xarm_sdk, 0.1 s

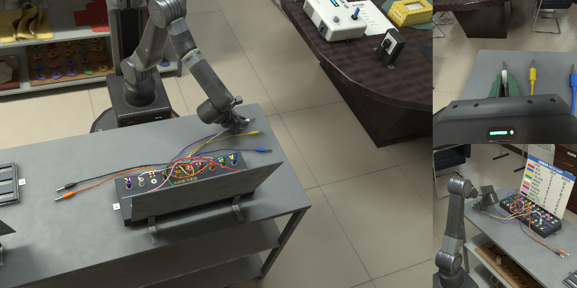R 465 337 19, -14 77 -62, 98 18 -1, 13. Base. Camera 1375 -250 1232, -54 29 -79, 33 94 12
arm.set_servo_cartesian([464.6, 337.0, 19.1, -179.5, -51.7, 99.8])
arm.set_gripper_position(104)
base.move(0.0, 0.0, 0.0)

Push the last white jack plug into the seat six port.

arm.set_servo_cartesian([465.4, 333.9, 46.0, -180.0, -51.0, 100.7])
arm.set_gripper_position(0)
base.move(-0.1, 0.0, 0.0)
